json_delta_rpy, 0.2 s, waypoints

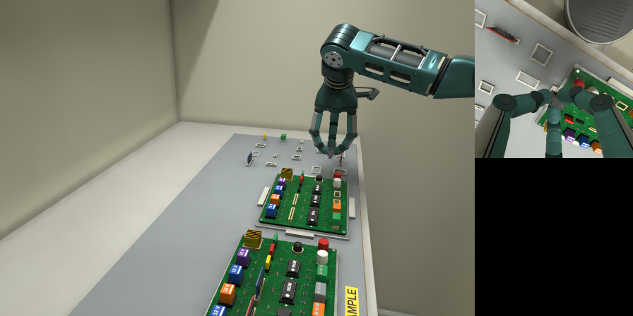R 352 -251 94, 0 -1 -100, 26 97 -1, 11, tips 0 -12 151, 12 7 152, -13 7 152. Base. Camera 560 524 388, 1 -92 -38, -100 -1 0

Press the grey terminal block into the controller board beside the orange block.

{"arm": {"position": {"x": 5.6, "y": 55.3, "z": -1.6}, "rotation": {"roll": 0.4, "pitch": 0.0, "yaw": 0.0}, "grip": 0.00, "thumb": {"thumb_x": 0.0, "thumb_y": 13.5, "thumb_z": -7.1}, "index": {"index_x": -20.9, "index_y": -11.7, "index_z": -13.3}, "middle": {"middle_x": 22.0, "middle_y": -11.0, "middle_z": -14.0}}}
